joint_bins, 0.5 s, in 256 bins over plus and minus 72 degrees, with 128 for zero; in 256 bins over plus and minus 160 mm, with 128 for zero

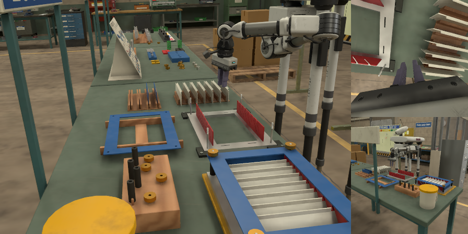R joints -103 108 78 135 65 80 -58, 526 145 113, 4 -10 -99, 42 -90 11, 18. Torso joints 687. Base. Camera 881 1482 488, -10 -93 -36, -99 12 -3

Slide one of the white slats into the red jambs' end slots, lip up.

136 127 124 134 132 124 75 41 127 128 128 128
